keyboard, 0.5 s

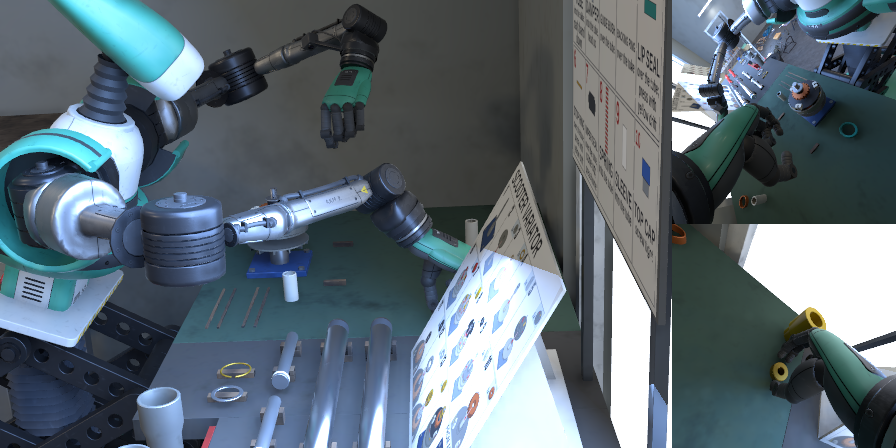R 132 610 1380, 0 100 0, 100 0 -8, 39, tips 15 20 124, 24 74 126, 6 74 125, -10 40 66, -21 39 60. L -23 452 1753, 1 100 1, 41 -1 91, 15, tips 17 -25 106, 17 -68 107, 6 -43 74, -10 -40 66, -22 -39 59. Base. Camera 626, -2 32 95, 100 7 0

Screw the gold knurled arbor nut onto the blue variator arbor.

R> a1 r1 s1 x19 thumb 0 9 0 index 0 -13 0 middle 0 -10 0
